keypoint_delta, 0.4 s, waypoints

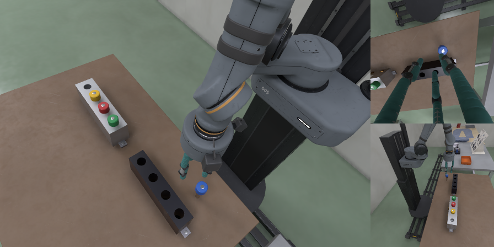R 88 567 255, -1 100 1, 93 1 -36, 52. Base. Camera 726, 10 82 57, 99 -12 0

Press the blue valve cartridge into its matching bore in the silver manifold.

R534526476502500499502498499 B500500500
